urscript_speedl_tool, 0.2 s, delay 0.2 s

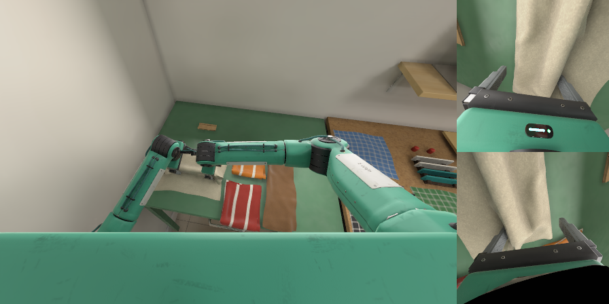R -69 687 404, 2 94 34, 20 -34 92, 110. L -216 686 430, 1 94 34, -19 33 -92, 110. Base. Head 0 55. Camera 1505, 0 82 57, 100 0 0

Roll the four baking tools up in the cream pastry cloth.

speedl(in_tool([0.001, 0.019, 0.007, 0.00, 0.00, 0.00]), a=5) # right
rq_move(0) # right
speedl(in_tool([-0.002, -0.018, 0.005, 0.00, 0.00, 0.00]), a=5) # left
rq_move(0) # left
set_base([0.000, 0.000, 0.00])
set_head([0.00, 0.00])
